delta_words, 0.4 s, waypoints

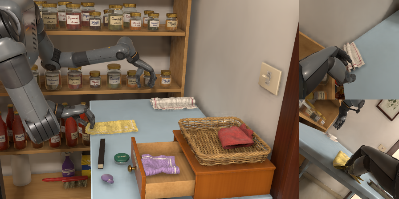R -234 605 1248, 55 82 14, 79 -57 23, 0, tips 16 39 125, 24 51 125, 6 50 126, -13 48 121. L -2 504 1508, 0 100 -1, -96 0 -28, 40, tips 16 -19 123, 26 -75 125, 6 -76 125, -15 -76 121. Base. Camera 630, 1 36 93, 100 -4 0

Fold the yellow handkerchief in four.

R right 9 up 24 away 3 tipnear 2 tipleft 9t502515495i499490496m500494497r500501499 L right 0 open 1t500500500i500500500m500500500r500500500 B500500500
